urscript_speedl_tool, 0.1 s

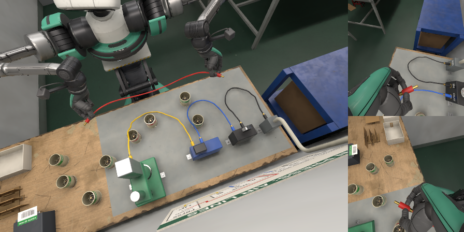R -380 585 243, 36 77 -53, -81 54 23, 0, tips 18 35 106, 18 57 108, 7 45 63, -10 43 56, -22 42 51. L 130 583 421, 10 80 -59, -52 -46 -72, 0, tips 18 -36 105, 19 -57 107, 7 -45 63, -10 -43 56, -22 -42 51. Base. Camera 1609, -7 92 39, 100 8 0

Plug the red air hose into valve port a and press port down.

speedl(in_tool([0.029, -0.175, 0.105, 0.45, -0.54, -0.41]), a=5) # right
rq_move(255) # right
set_thumb([0.000, 0.000, 0.000]) # right
set_index([0.000, 0.000, 0.000]) # right
set_middle([0.000, 0.000, 0.000]) # right
set_ring([0.000, 0.000, 0.000]) # right
set_little([0.000, 0.000, 0.000]) # right
speedl(in_tool([0.039, 0.101, 0.138, -0.32, -0.41, 0.46]), a=5) # left
rq_move(255) # left
set_thumb([0.000, 0.000, 0.000]) # left
set_index([0.000, 0.000, 0.000]) # left
set_middle([0.000, 0.000, 0.000]) # left
set_ring([0.000, 0.000, 0.000]) # left
set_little([0.000, 0.000, 0.000]) # left
set_base([0.000, 0.000, 0.00])
